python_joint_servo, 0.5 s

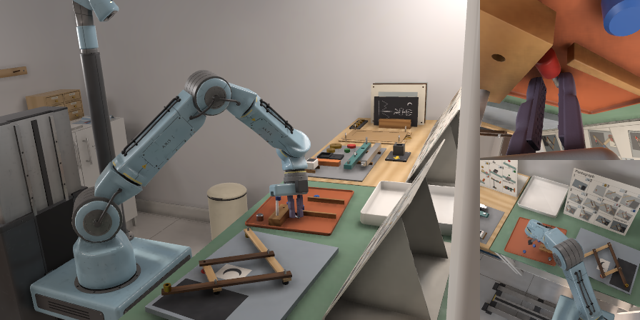R joints -43 44 13 91 -52 71 94, 448 378 22, 16 -32 -93, 67 73 -13, 14. Torso joints 416. Base. Camera 876 -785 559, -44 85 -28, 89 44 -7
arm.servo_j([-0.746, 0.763, 0.222, 1.581, -0.901, 1.241, 1.643])
arm.gripper.move(0.014)
torso.move(0.416)
base.move(0.000, 0.000, 0.000)

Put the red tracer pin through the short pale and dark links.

arm.servo_j([-0.746, 0.763, 0.222, 1.586, -0.900, 1.236, 1.647])
arm.gripper.move(0.001)
